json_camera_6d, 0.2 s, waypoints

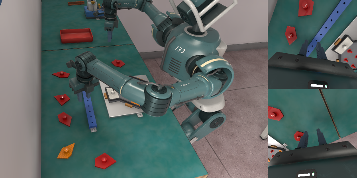R -140 -297 1348, -8 76 65, 6 -64 76, 30. L -214 35 989, -19 65 74, 78 -35 52, 28. Base. Camera 762, 8 -76 -64
{"right": {"position": [-0.140, -0.297, 1.348], "rotation": [-0.995, -0.097, -0.006, 0.058, -0.644, 0.763], "gripper": 0.030}, "left": {"position": [-0.214, 0.035, 0.989], "rotation": [-0.597, -0.674, 0.435, 0.778, -0.355, 0.518], "gripper": 0.028}, "base": [0.000, 0.000, 0.000]}

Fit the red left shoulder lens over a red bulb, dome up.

{"right": {"position": [-0.139, -0.297, 1.347], "rotation": [-0.995, -0.096, -0.002, 0.060, -0.640, 0.766], "gripper": 0.030}, "left": {"position": [-0.279, 0.077, 0.953], "rotation": [-0.632, -0.689, 0.355, 0.735, -0.388, 0.555], "gripper": 0.028}, "base": [0.000, 0.000, 0.000]}
